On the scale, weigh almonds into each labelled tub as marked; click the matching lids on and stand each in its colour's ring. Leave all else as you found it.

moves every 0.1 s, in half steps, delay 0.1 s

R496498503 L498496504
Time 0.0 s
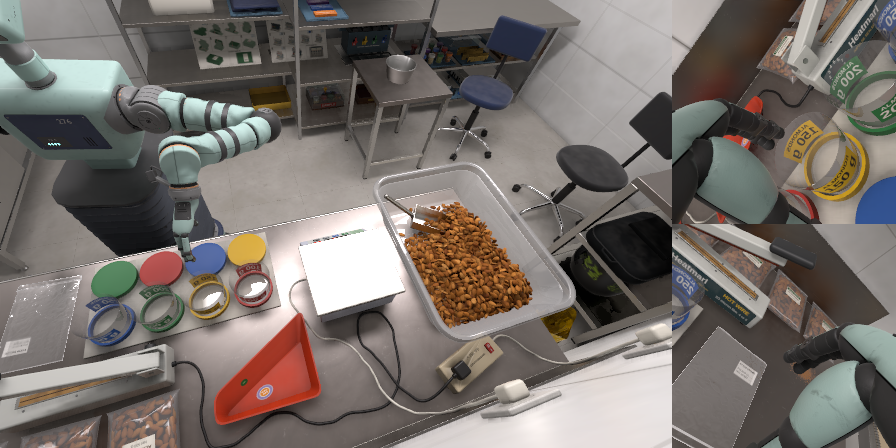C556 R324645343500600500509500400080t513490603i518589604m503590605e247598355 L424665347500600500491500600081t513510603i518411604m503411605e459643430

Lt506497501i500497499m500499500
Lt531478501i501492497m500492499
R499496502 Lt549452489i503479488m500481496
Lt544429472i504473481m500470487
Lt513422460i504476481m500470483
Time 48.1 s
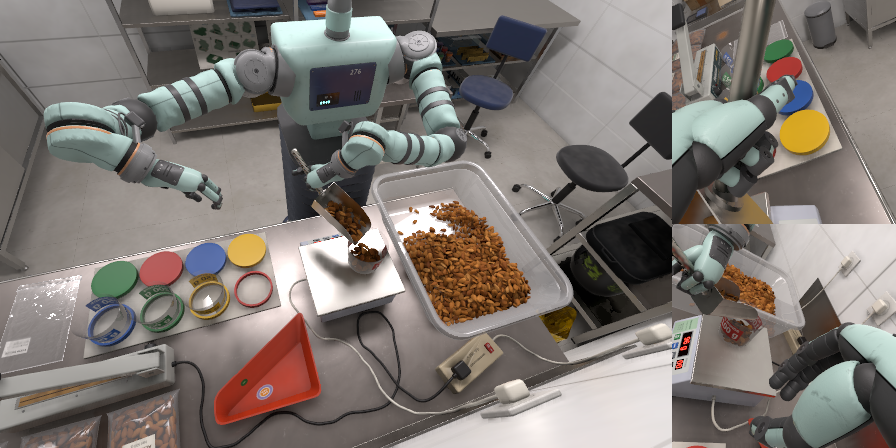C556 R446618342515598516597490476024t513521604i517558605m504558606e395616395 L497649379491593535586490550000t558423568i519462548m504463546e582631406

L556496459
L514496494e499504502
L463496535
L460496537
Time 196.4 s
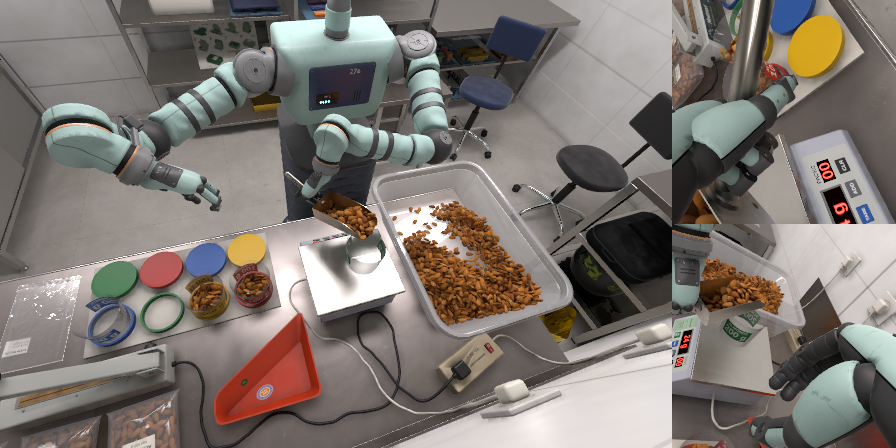C556 R446619341514598516597489477024t513521604i517558605m504557605e401625390 L499663377531595503576473559000t558423568i519462548m505463545e573633406

L504486502511500517500
hold
hold
hold
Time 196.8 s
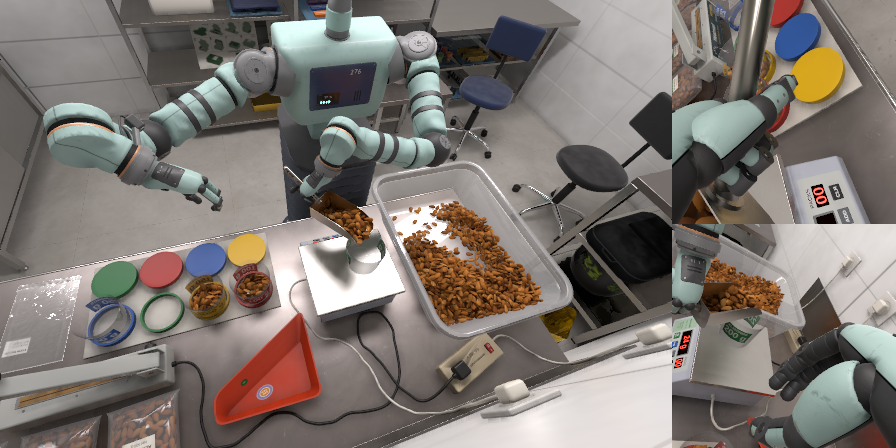C556 R446619341514598516597490477024t513521604i517558605m504557605e401625390 L497661377519598511579478557000t558423568i519462548m505463545e574636407

hold
hold
hold
L510480498508502511500e514492499
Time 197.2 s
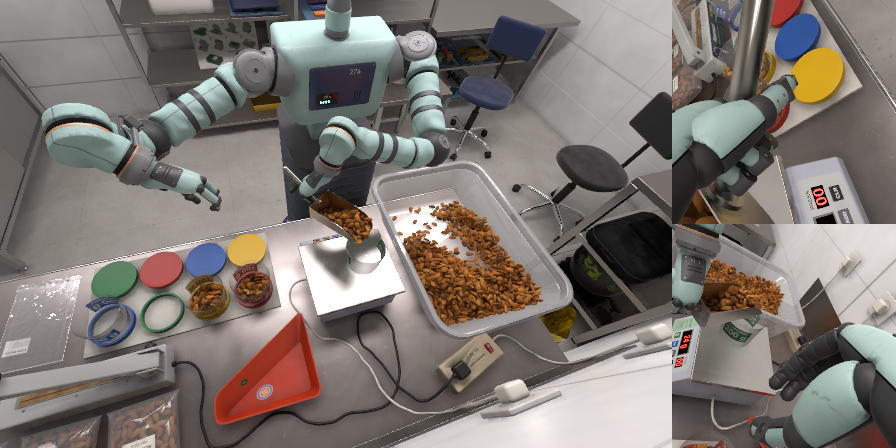C556 R446619341515598516597489477024t513521604i517558605m504557605e401625390 L497661377519598511579478557000t558423568i519462548m505463545e574636407

L514466494516502522500e528484499
L515460492518502526500e527488501
L516460495521502525500e524492502
L516460495521502525500e525486500
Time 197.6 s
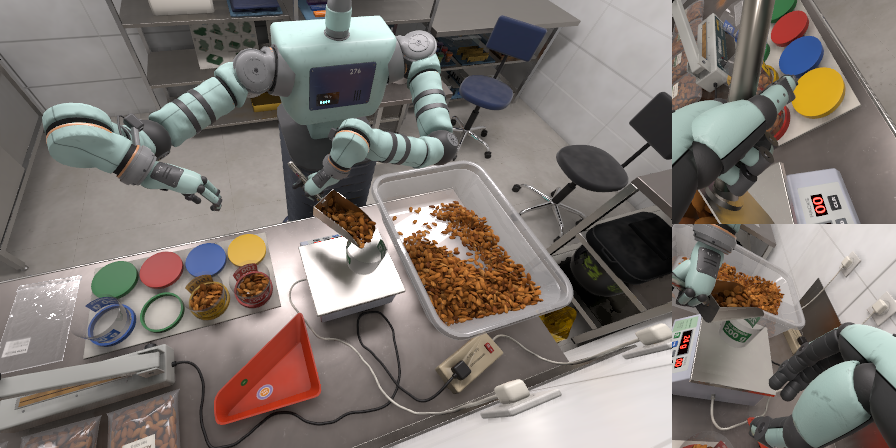C556 R446619341514598516597489477024t513521604i517558605m504557605e401625390 L499655376506598521583483554000t558423568i519462548m505463545e579634407

L513462493519502524500e520490501
L504476500510500515500e506498501
L494490508e498500499
L484494517
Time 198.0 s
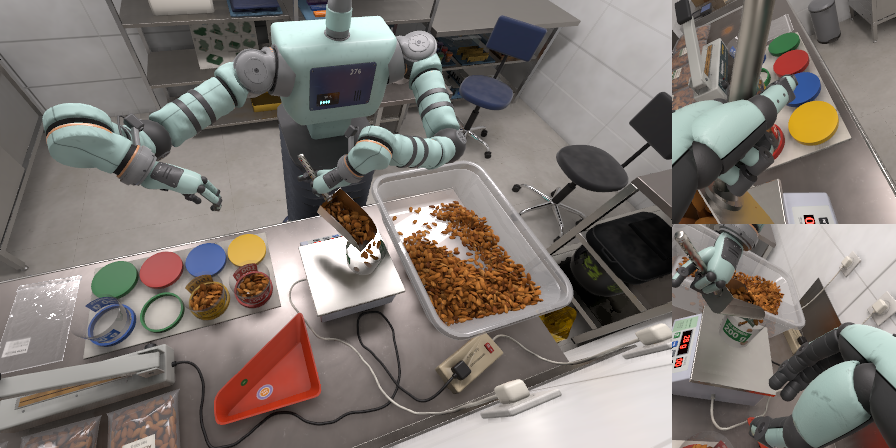C556 R446619341514598516597489477024t513521604i517558605m504557605e401625390 L501649375492594533586490551000t558423568i519462548m505463545e583633407

L483496518
L515496492
L546496470
L512496495
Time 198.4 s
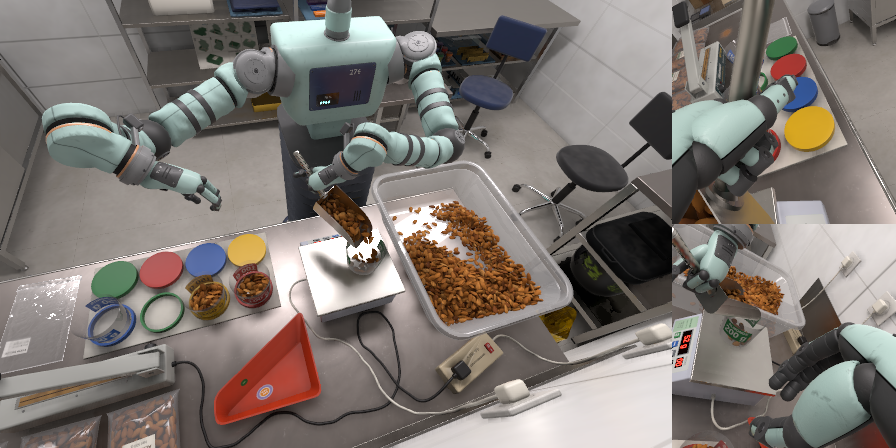C556 R445619341515598516597489477024t513521604i517558605m504557605e401626390 L499649376491594534585490551000t558423568i519462548m505463545e583633407

L469496529
L493496510
L532496478
L508496498
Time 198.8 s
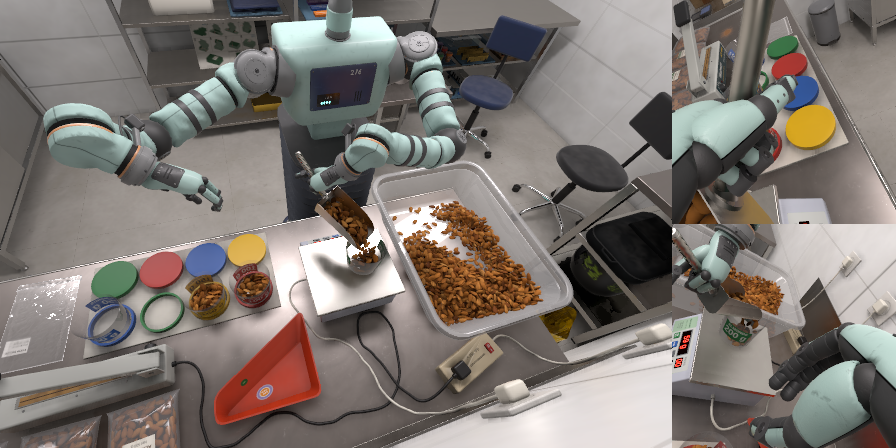C556 R446619341514598516597489477024t513521604i517558605m504557605e401626390 L500649375491594534585490551000t558423568i519462548m505463545e583632407

L464496533e477506497
L463496535
L484496517
hold
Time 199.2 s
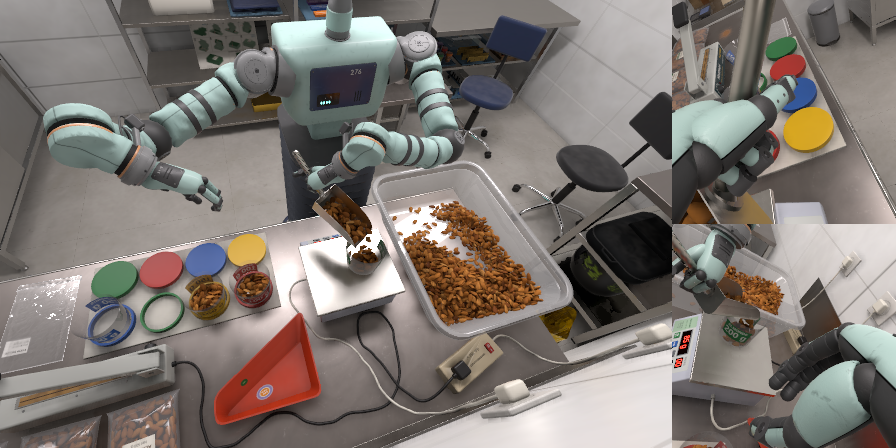C556 R446619341514598516597490477024t513521604i517558605m504557605e401626390 L497649377491594534586490551000t558423568i519462548m505463545e581633407

hold
hold
L504496502500500500500
hold
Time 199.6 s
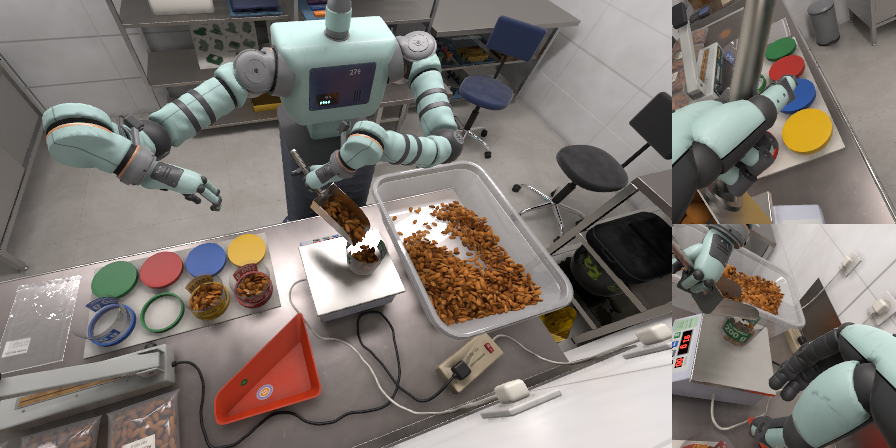C556 R446619341514598516597489477024t513521604i517558605m504557605e401626390 L496649378491594534585490551000t558423568i519462548m505463545e581633407

hold
hold
hold
L535496478
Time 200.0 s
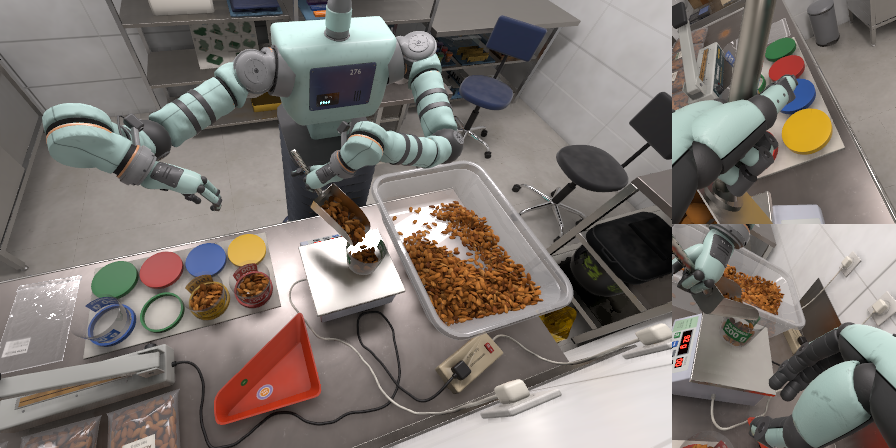C556 R446619341514598516597489477024t513521604i517558605m504557605e401626390 L497649378491594534585490551000t558423568i519462548m505463545e581633407

L556496462
L514496494
L466496530
L490494510
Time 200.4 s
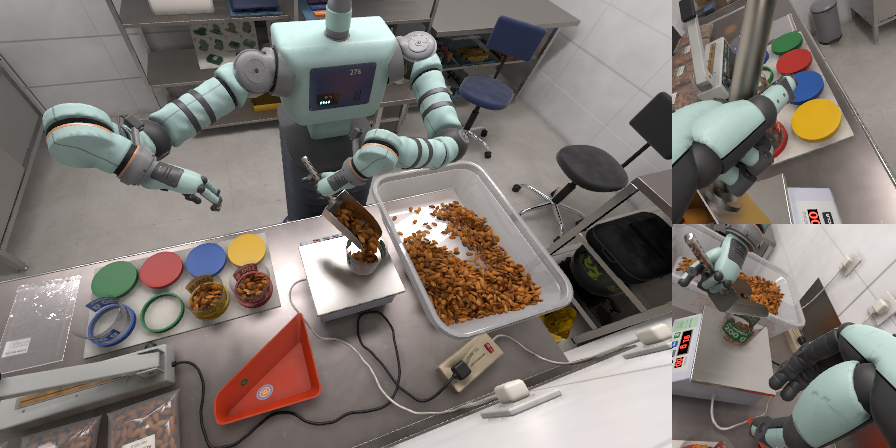C556 R446619341514598516597490477024t513521604i517558605m504557605e401626390 L502649374490593534585490551000t558423568i519462548m505463545e584633407

L532494478
L510496498
L471498530
L495496509
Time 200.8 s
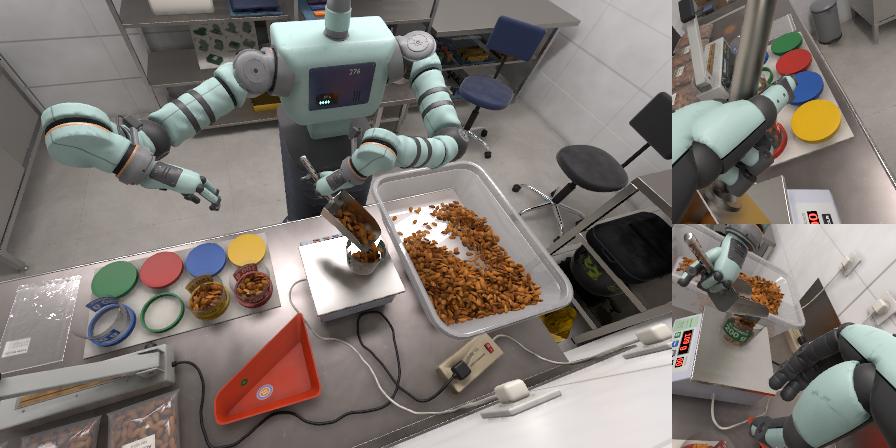C556 R446619341514598516597489477024t513521604i517558605m504557605e401626390 L501649374491594534585490551000t558423568i519462548m505463545e584632407

L536496476e509504505
L508496498
L468496530
L493496510
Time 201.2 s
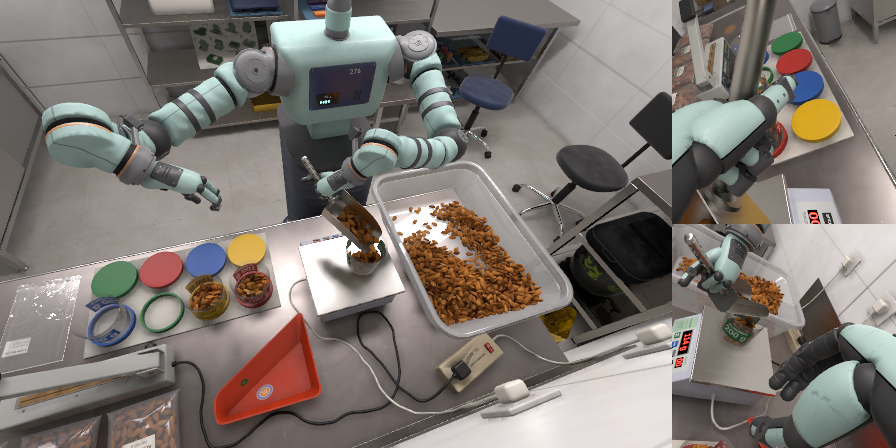C556 R446619341514598516597489477024t513521604i517558605m504557605e401625390 L502649374491594534585490551000t558423568i519462548m505463545e583633407

L536496476
L511496497
L464496533
L462496534
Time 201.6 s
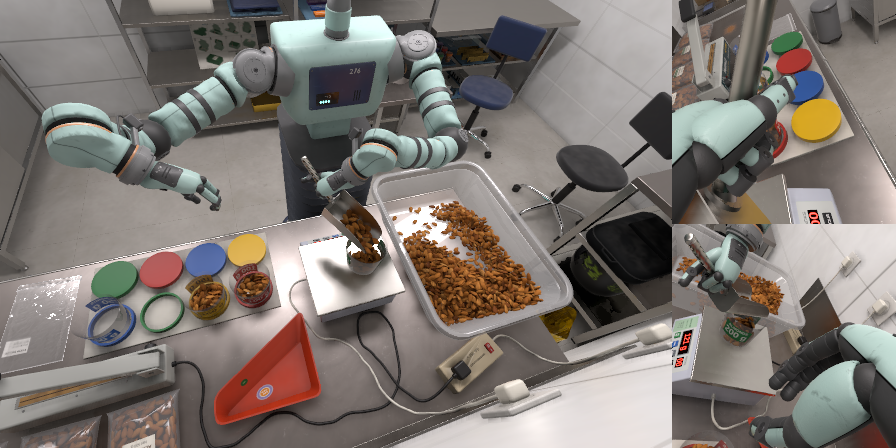C556 R446619341514598516597489477024t513521604i517558605m504557605e401625390 L502649374491594534585490551000t558423568i519462548m505463545e584632407

L483496516
hold
hold
hold
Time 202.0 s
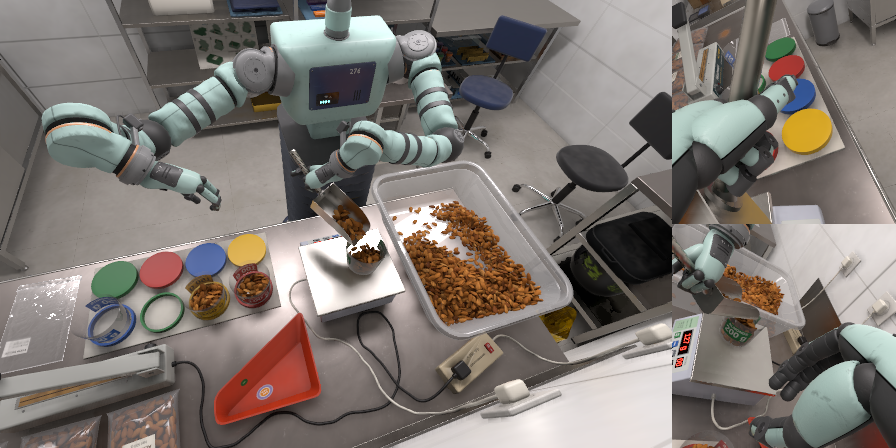C556 R445619341515598516597489477024t513521604i517558605m504557605e401625390 L496649378491594534585490551000t558423568i519462548m505463545e581632407

L503496504
hold
L501496503
L524496485
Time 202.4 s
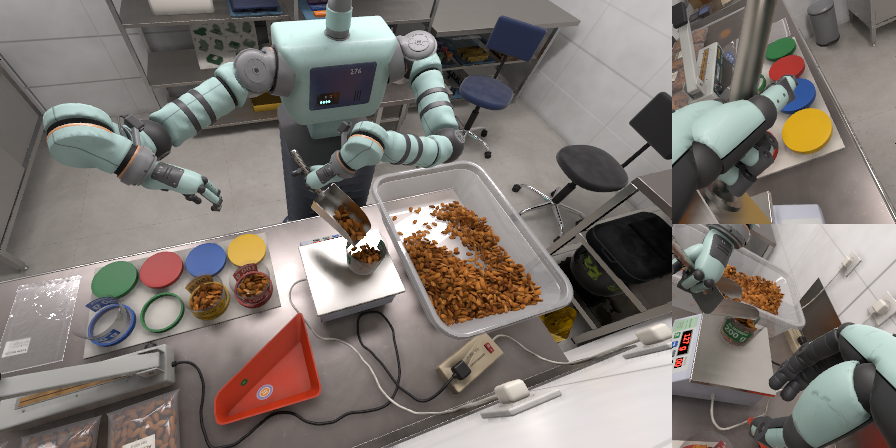C556 R446619341514598516597489477024t513521604i517558605m504557605e401625390 L497649378491594534585490551000t558423568i519462548m505463545e581632407

L554496463
L529496484
L472496526e481506497
L478496520
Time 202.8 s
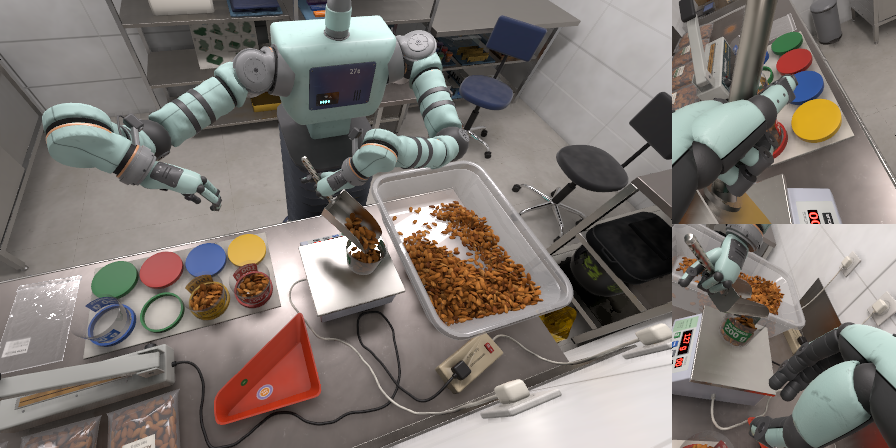C556 R446619341514598516597489477024t513521604i517558605m504557605e401625390 L503649373491593534585490551000t558423568i519462548m505463545e584632407

R497496505500500500500 L528496481
L522494489
L475496525
L482496517
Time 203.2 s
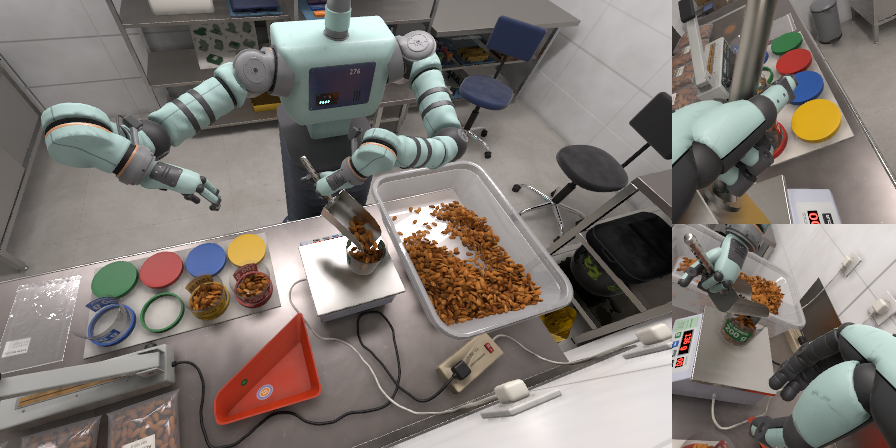C556 R445619341514598516597489477024t513521604i517558605m504557605e401625390 L502649373491594534585490551000t558423568i519462548m505463545e584632407

L531496480
L522496489
L472498526
L481496519
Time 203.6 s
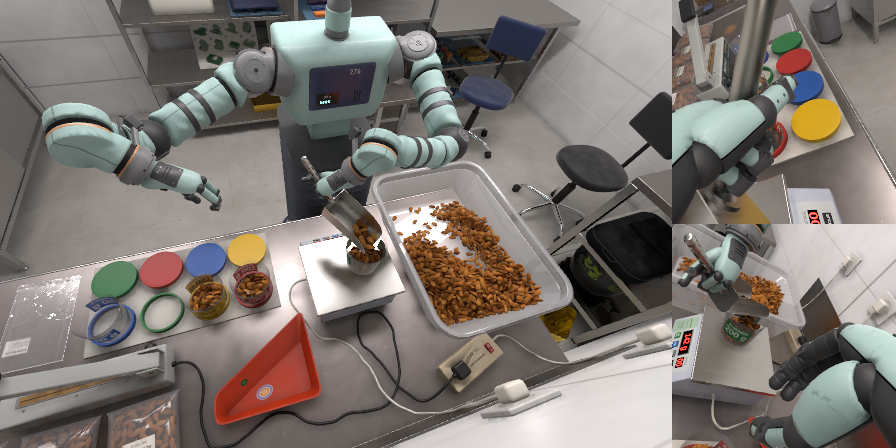C556 R446619341514598516597490477024t513521604i517558605m504557605e401625390 L503649373491594534585490551000t558423568i519462548m505463545e584632407

L531496480
L523496487e504506502
L472496526
L458496536
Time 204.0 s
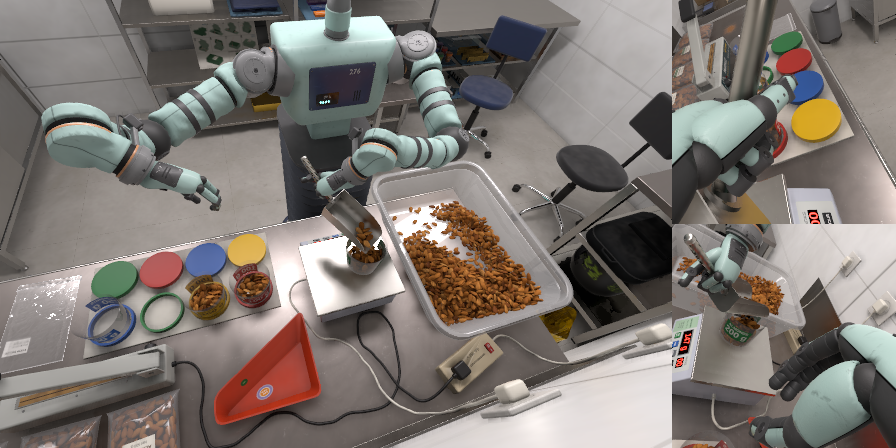C556 R446619341514598516597490477024t513521604i517558605m504557605e401625390 L502649374491594534585490551000t558423568i519462548m505463545e584632407

L478496520
hold
hold
hold
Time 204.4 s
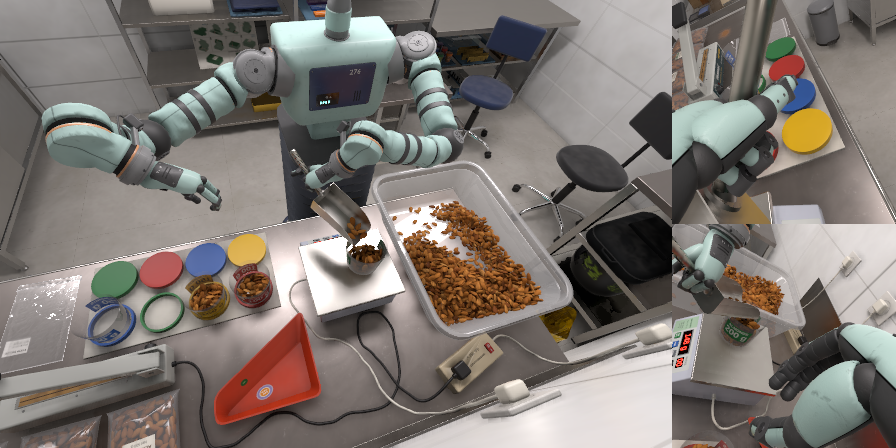C556 R446619341514598516597490477024t513521604i517558605m504557605e401625390 L496649378491594534585490551000t558423568i519462548m505463545e581632407

hold
hold
hold
hold
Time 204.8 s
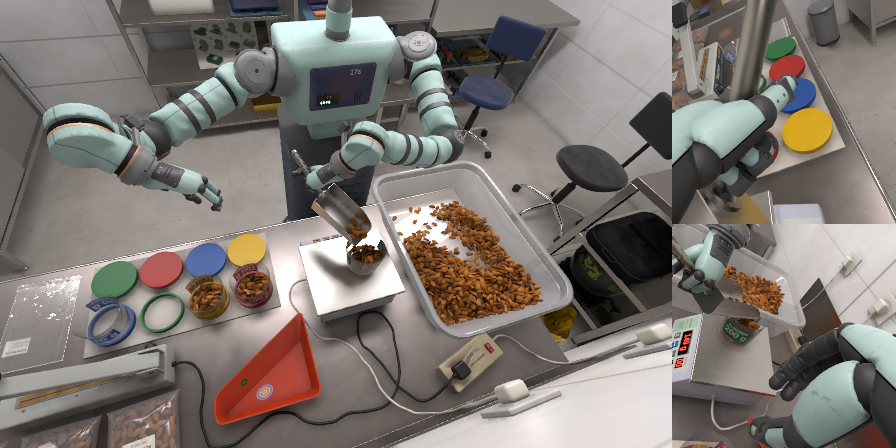C556 R446619341514598516597490477024t513521604i517558605m504557605e401625390 L497649378491594534585490551000t558423568i519462548m505463545e581633407

L503496504
hold
hold
L500510504489500487500
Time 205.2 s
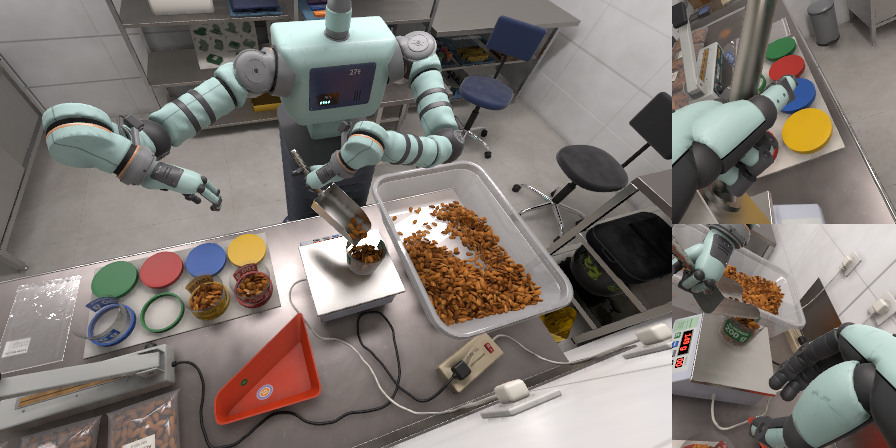C556 R446619341514598516597490477024t513521604i517558605m504557605e401625390 L497649378491594534585490551000t558423568i519462548m505463545e581633407

L497526505479500475500
L496530507478500470500
L497530505476500469500
L497532505476500469500
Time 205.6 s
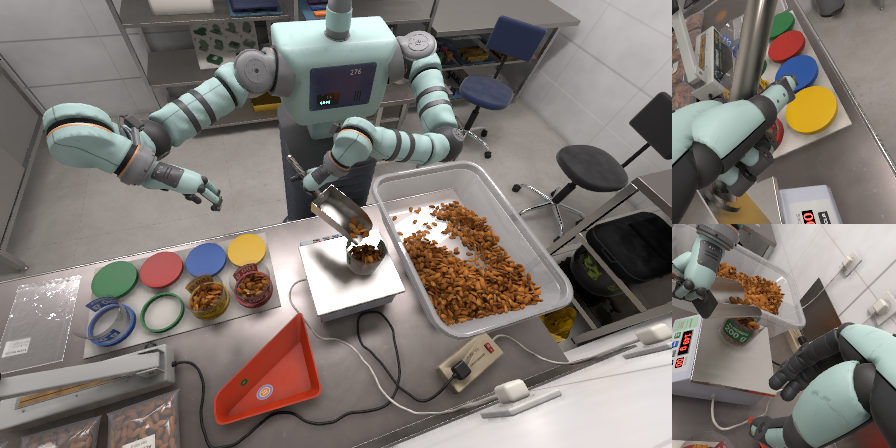C556 R446619341514598516597490477024t513521604i517558605m504557605e401625390 L497653378502597525584484552000t558423568i519462548m505463545e579630405

L501530507477500472500
L516522513480502478500
L534512516486504484500
L554500522491508491500e541504508
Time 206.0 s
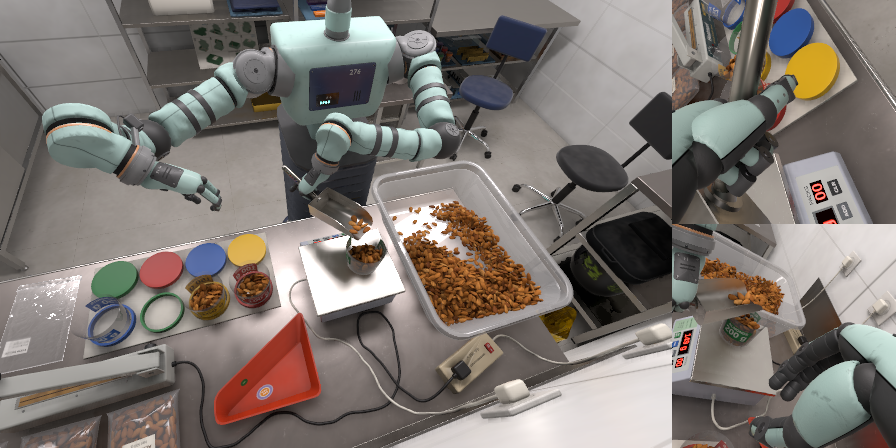C556 R446619341514598516597490477024t513521604i517558605m504557605e401625389 L497661378524597508580476555000t558423568i519462548m505463545e577626404

L572490527497510496500e562508515
L579488531501510498500
L579488531501508498500
L577486530502508501500
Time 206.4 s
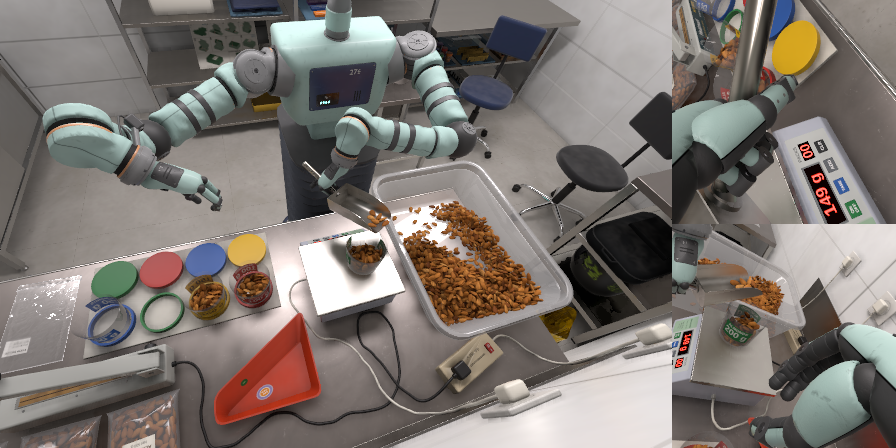C556 R446619341514598516597490477024t513521604i517558605m504557605e401625389 L512661384530595501582474551000t558423568i519462548m505463545e590627407

L575486529502510501500
L578488528501510498500e567506540
L580488529501510498500
L578488528501510498500
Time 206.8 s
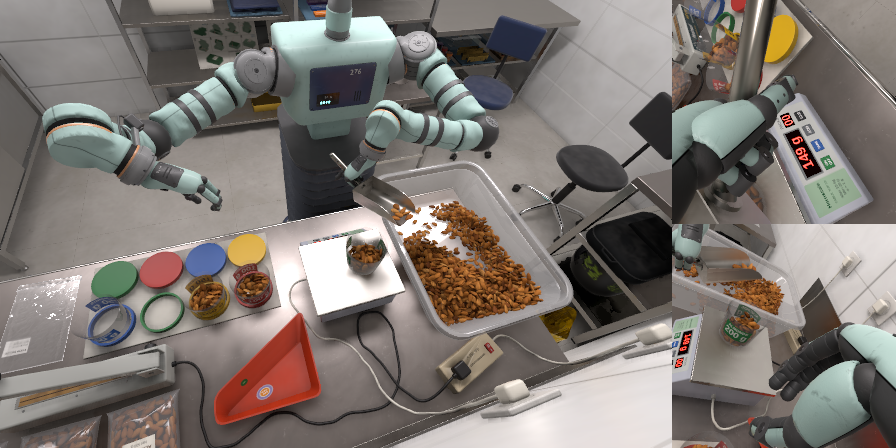C556 R446619341514598516597490477024t513521604i517558605m504557605e401625390 L529659389530596499585474545000t558423568i519462548m505463545e606627415

L577488530503508499500
L577488530502508501500
L575488529504508502500e557504562
L573488530507508504500e550504563
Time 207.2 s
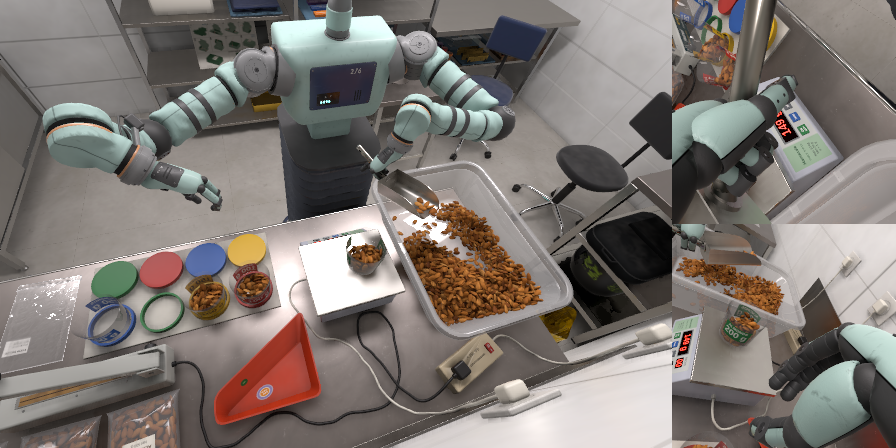C556 R446619341514598516597490477024t513521604i517558605m504557605e401625390 L546657395529596497588474539000t558423568i519462548m505463545e621627427

L567488531511508506500
L563488531514508508500
L560488532517508511500
L556488532520506513500
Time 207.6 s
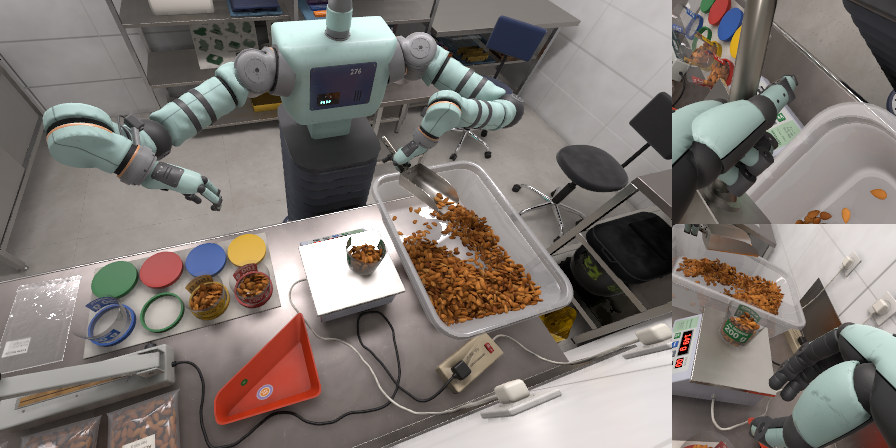C556 R446619341514598516597490477024t513521604i517558605m504557605e401625390 L560655402525597502592476532000t558423568i519462548m505463545e631627442

L554488531522506514500
L554488531522506514500e522494552
L554488531521506516500
L554488531521506516500
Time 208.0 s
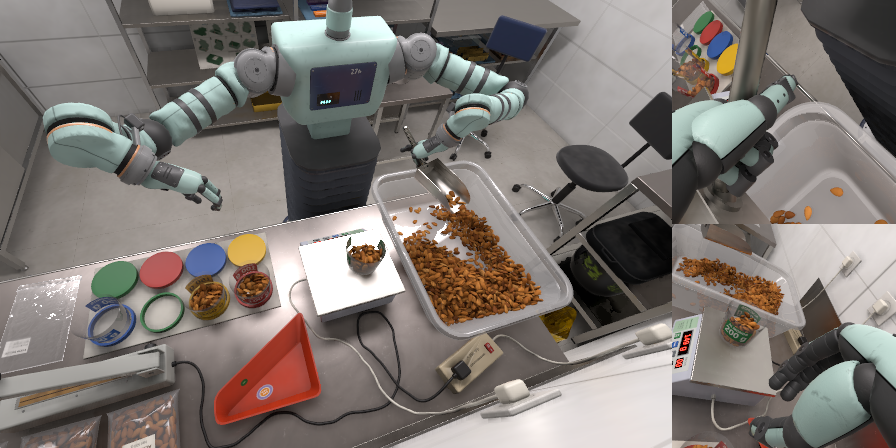C556 R446619341514598516597490477024t513521604i517558605m504557605e401625390 L572654409515597516595481524000t558423568i519462548m505463545e637625455

L549488531520504513500
L530492520514502508500
L511494508505502503500
L502496501
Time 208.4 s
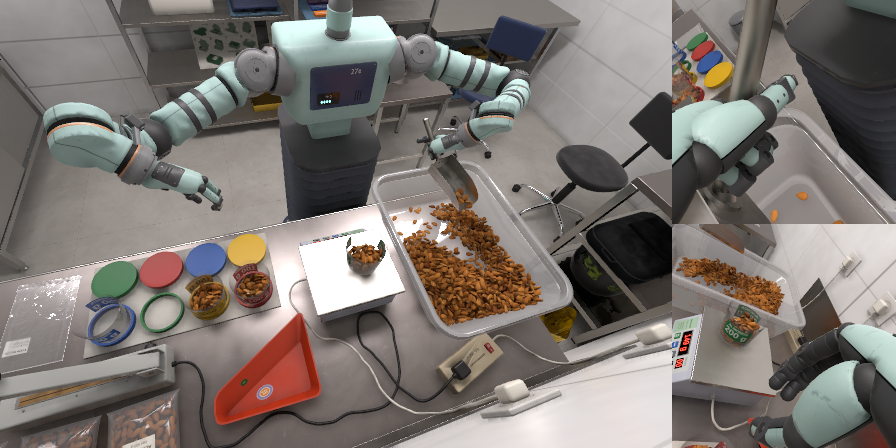C556 R446619341514598516597490477024t513521604i517558605m504557605e401625390 L581652415507595529597487519000t558423568i519462548m505463545e640622463

hold
hold
hold
L498496504
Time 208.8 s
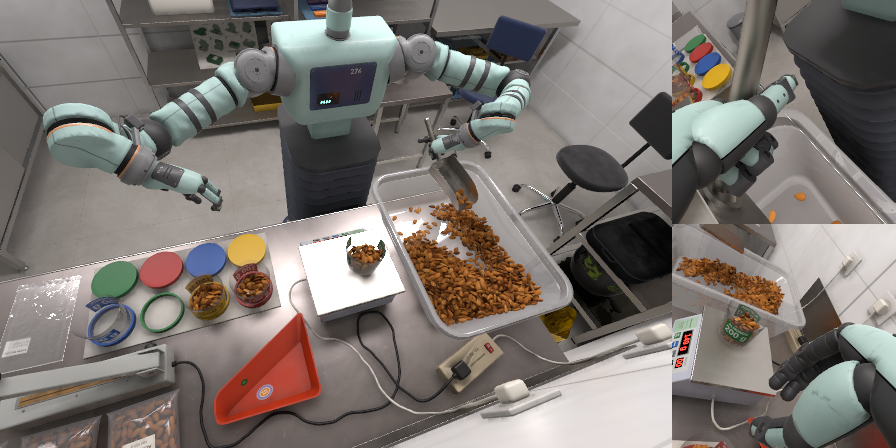C556 R446619341514598516597490477024t513521604i517558605m504557605e401625390 L581652415507595529598487518000t558423568i519462548m505463545e640622463

hold
hold
hold
L512542499511506506500
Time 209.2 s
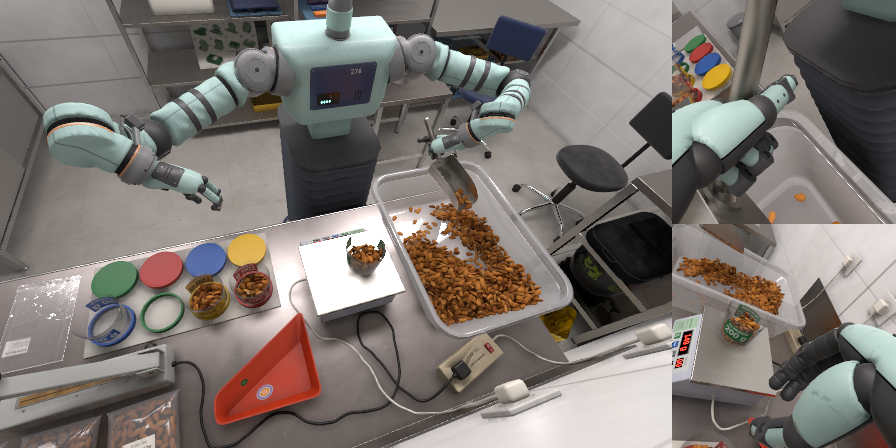C556 R446619341514598516597490477024t513521604i517558605m504557605e401625390 L581652415507595529598487518000t558423568i519462548m505463545e640622463

L523588499521514511500
L529602497523516512500
L530598495521516511500
L523586494516512508500
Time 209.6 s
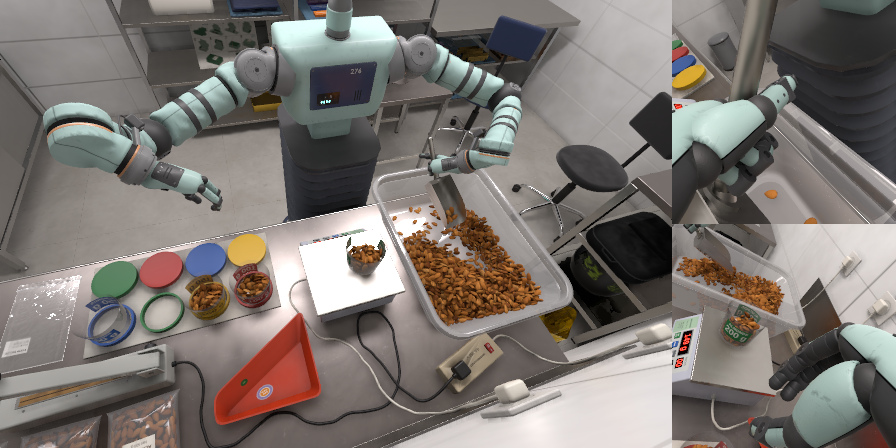C556 R446619341514598516597490477024t513521604i517558605m504557605e401625390 L585667414503591541599493509000t558423568i519462548m505463545e638631461

L516572491511508506500e477548479
L511558488506506501500
L511548483499502497500
L515542467486500492500
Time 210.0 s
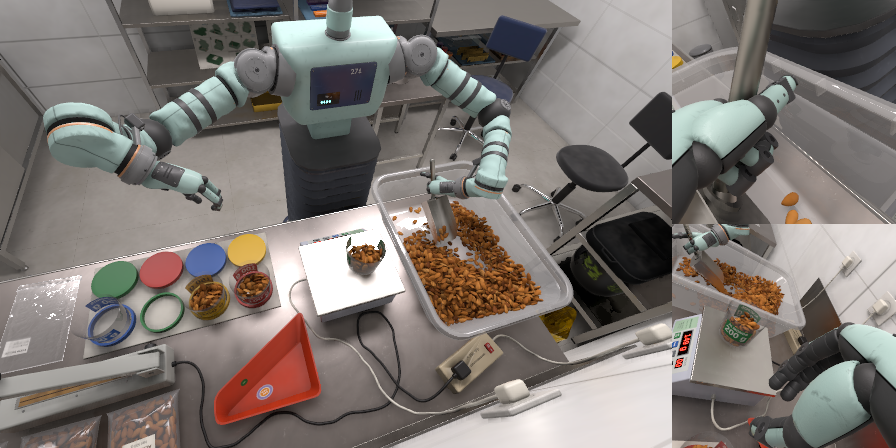C556 R446619341514598516597490477024t513521604i517558605m504557605e401625390 L589686412502586551600497501000t558423568i519462548m505463545e634641457

L520540454476500490500
L524536447472500489500
L524532442472500489500
L525530441476500490500
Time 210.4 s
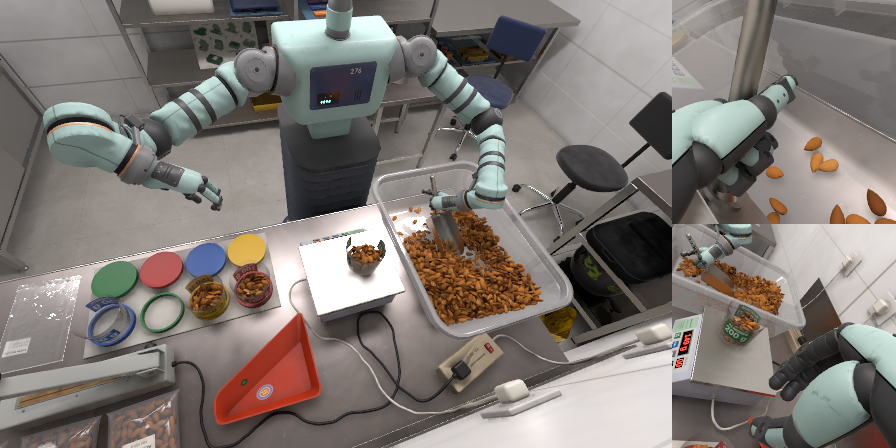C556 R446619341514598516597490477024t513521604i517558605m504557605e401625390 L594694403507592539600492502000t558423568i519462548m505463545e630646454

L526528439478500490500
L527526437478500490500
L528522435480500491500
L530514432488500493500
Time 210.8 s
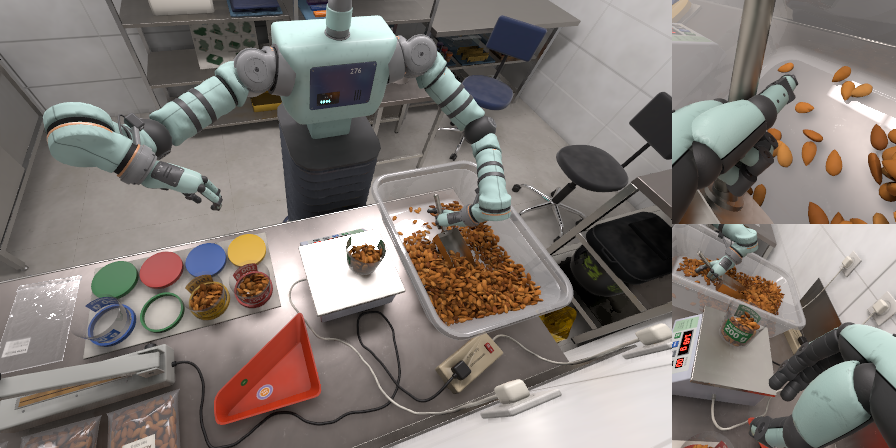C556 R446619341514598516597490477024t513521604i517558605m504557605e401625390 L600702387514597522599485504000t558423568i519462548m505463545e625651448

L530506432491500495500
L526498434491500495500
L523494444489500494500
L516492461480500491500
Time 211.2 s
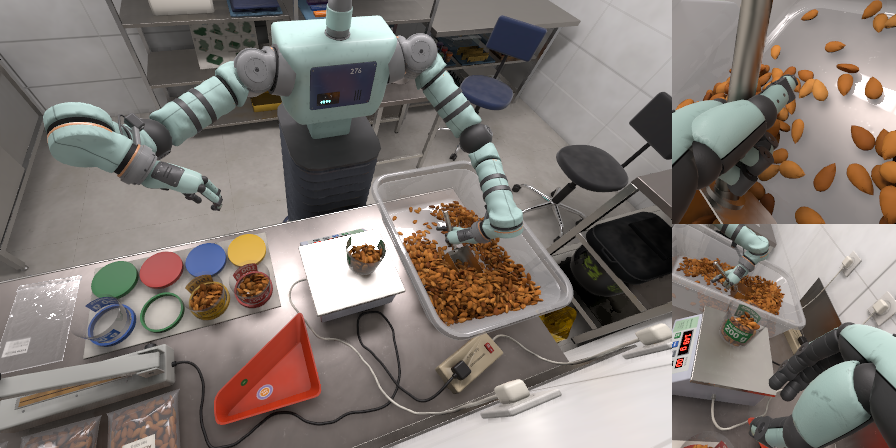C556 R446619341514598516597490477024t513521604i517558605m504557605e401625390 L606704372516597516598483505000t558423568i519462548m505462546e617649436

L510490478468500488500
L508488486463500485500
L506482489463500485500
L502462496464500487500e523516546
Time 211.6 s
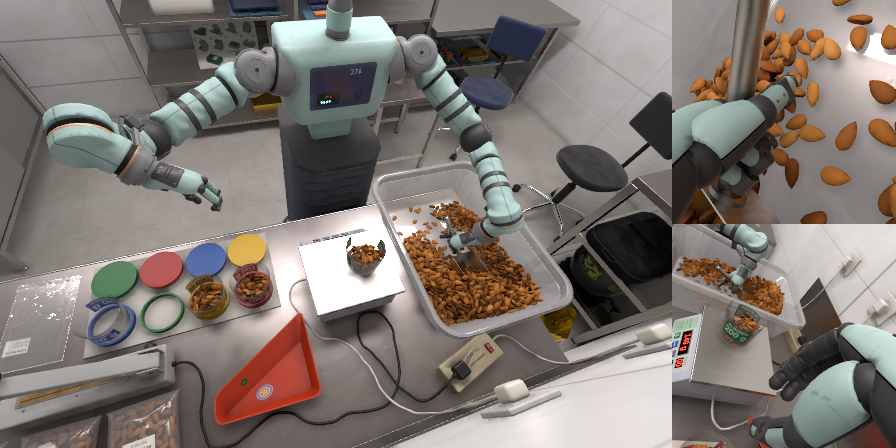C556 R446619341514598516597490477024t513521604i517558605m504557605e401625390 L609704366525597496596475509000t558423568i519462548m505462547e618650438

L499442506465500488500
L495426513470500488500
L492416519470500488500
L492422519468500488500
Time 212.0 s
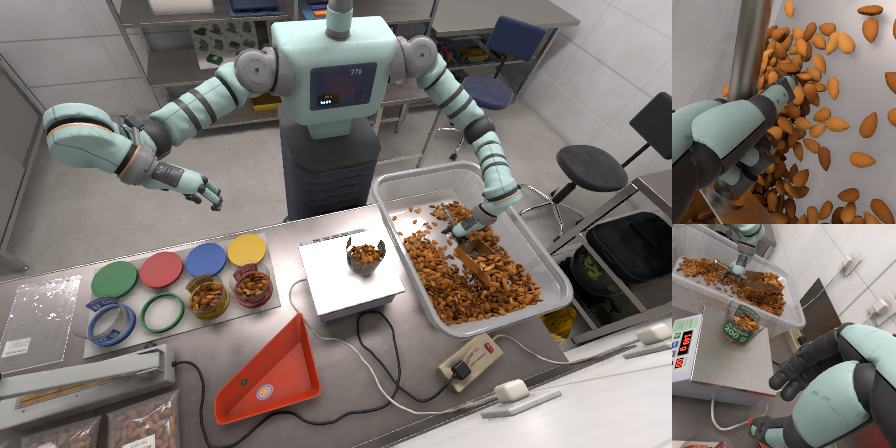C556 R446619341514598516597490477024t513521604i517558605m504557605e401625390 L609691366534590474594469516000t558423568i519462548m505462546e625651449

L494438515470500488500
L497464510481500492500
L500486504492500498500
hold
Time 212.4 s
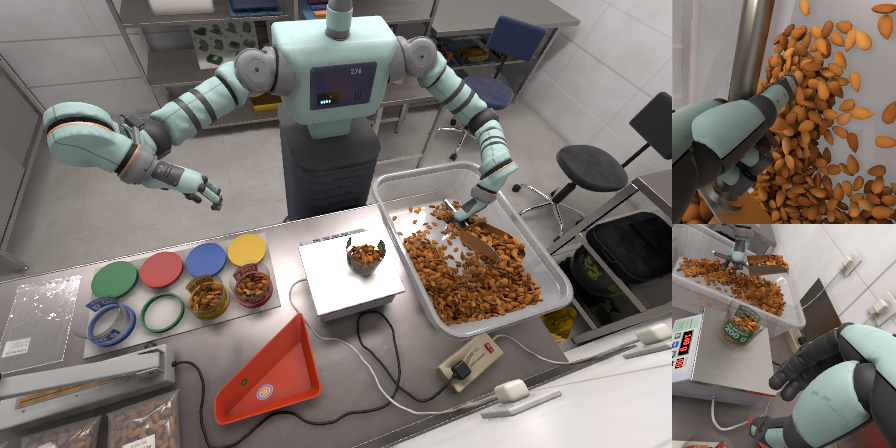C556 R446619341514598516597490477024t513521604i517558605m504557605e401625390 L608680368541582459591465521000t558423568i519462548m505463546e629650457

hold
hold
hold
hold
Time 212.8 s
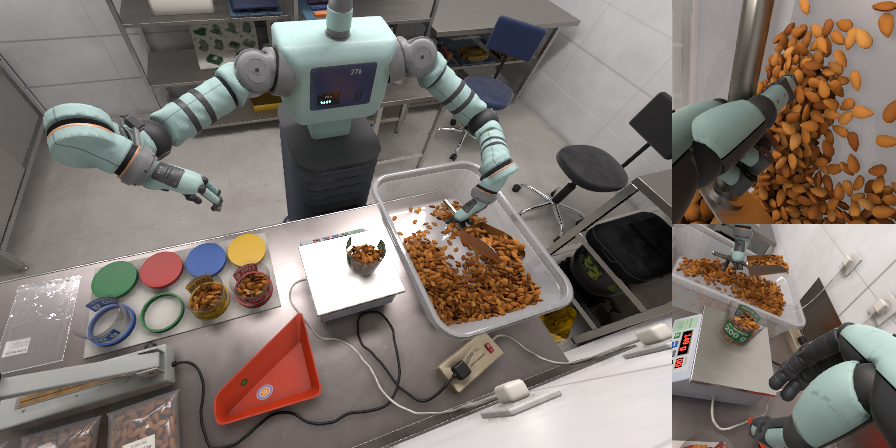C556 R446619341514598516597490477024t513521604i517558605m504557605e401625390 L608680368540582459591466521000t558423568i519462548m505463546e629650457

hold
hold
L460486503506488506500
L418476506514478512500e487494457
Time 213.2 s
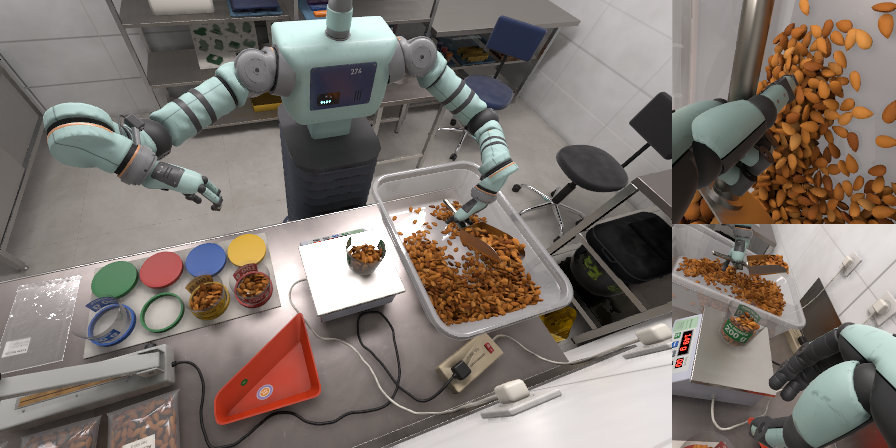C556 R446619341514598516597490477024t513521604i517558605m504557605e401625390 L607680368540582460591466522000t558423568i519462548m505463546e629650457

L403470507518474514500e481492447
L401470506518474514500
L404472505518474514500
L406474506518474514500
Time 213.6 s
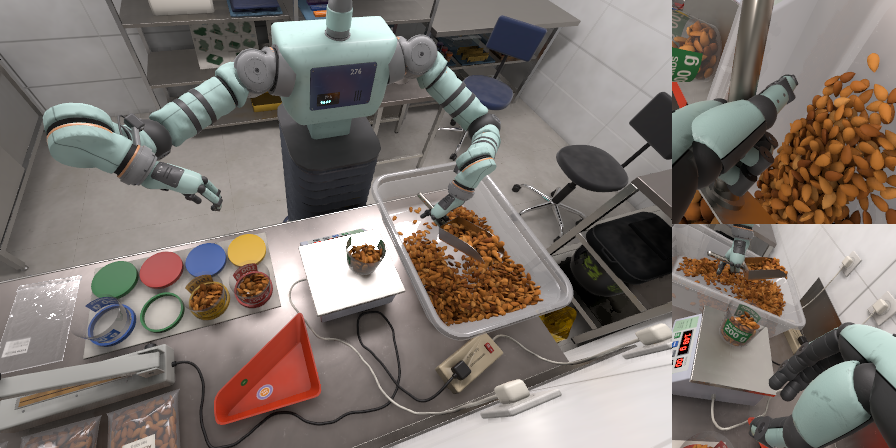C556 R446619341514598516597490477024t513521604i517558605m504557605e401625390 L586675370538590480589471536000t558423568i519462548m505463546e626647447

L407472509517474516500
L407472509517472516500
L408472507517472516500e462484444
L415474507516476513500e461488450
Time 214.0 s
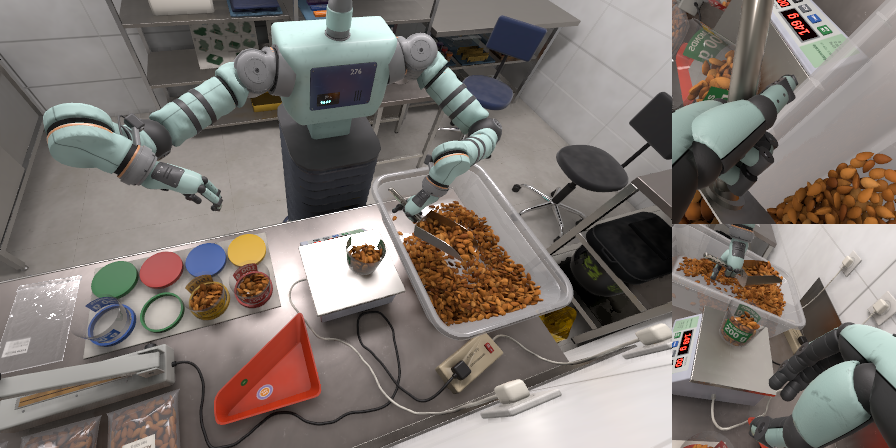C556 R446619341514598516597490477024t513521604i517558605m504557605e401625390 L565670371530595500583474550000t558423568i519462548m505463546e620642434

L447484506510486507500e475492471
hold
L500496504499498502500
hold
